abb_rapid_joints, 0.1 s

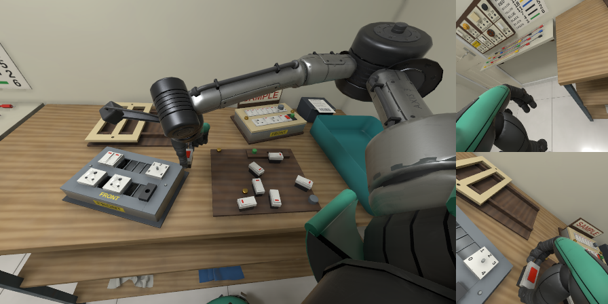R joints 120 52 -110 131 64 -94 113, 442 -171 111, 1 0 -100, 83 -56 0, 41, tips 15 19 125, 23 74 125, 6 74 125, -10 43 56, -22 42 51. L joints 86 107 -65 106 97 -64 0, 422 520 195, 0 0 -100, -100 0 0, 55, tips 15 -12 124, 24 -81 126, 6 -82 125, -10 -40 66, -21 -39 60. Torso joints 230. Base. Head -35 37. Camera 133 -50 435, 56 -46 -68, -57 -82 8
T_ROB_R: MoveAbsJ [119.6,51.7,-109.7,131.4,63.7,-93.7,113.3], vmax, fine, tool0;
T_ROB_R: g_MoveTo 40.7;
T_ROB_R: Set_thumb [15.1,18.7,124.5];
T_ROB_R: Set_index [23.2,74.4,125.0];
T_ROB_R: Set_middle [6.1,74.4,125.1];
T_ROB_R: Set_ring [-10.4,43.2,55.5];
T_ROB_R: Set_little [-22.0,42.0,50.6];
T_ROB_L: MoveAbsJ [85.6,106.7,-65.1,105.6,96.8,-64.4,0.5], vmax, fine, tool0;
T_ROB_L: g_MoveTo 54.6;
T_ROB_L: Set_thumb [15.2,-11.9,124.2];
T_ROB_L: Set_index [24.2,-81.5,125.5];
T_ROB_L: Set_middle [6.2,-81.6,125.3];
T_ROB_L: Set_ring [-9.6,-39.9,66.0];
T_ROB_L: Set_little [-21.1,-38.7,60.0];
Set_torso [229.6];
Set_base [0.0,0.0,0.0];
Set_head [-35.4,36.7];

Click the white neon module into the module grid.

T_ROB_R: MoveAbsJ [118.2,37.3,-107.2,123.8,69.9,-98.5,124.5], vmax, fine, tool0;
T_ROB_R: g_MoveTo 25.7;
T_ROB_R: Set_thumb [15.9,29.9,123.0];
T_ROB_R: Set_index [22.7,68.9,124.2];
T_ROB_R: Set_middle [6.0,68.9,123.9];
T_ROB_R: Set_ring [-10.6,43.5,55.3];
T_ROB_R: Set_little [-21.5,42.0,50.6];
T_ROB_L: MoveAbsJ [85.5,106.7,-65.1,105.5,96.9,-64.3,0.4], vmax, fine, tool0;
T_ROB_L: g_MoveTo 55.1;
T_ROB_L: Set_thumb [15.2,-11.3,124.2];
T_ROB_L: Set_middle [6.3,-82.1,125.2];
T_ROB_L: Set_ring [-9.7,-40.0,65.8];
T_ROB_L: Set_little [-20.8,-38.6,60.0];
Set_base [0.1,0.0,0.0];
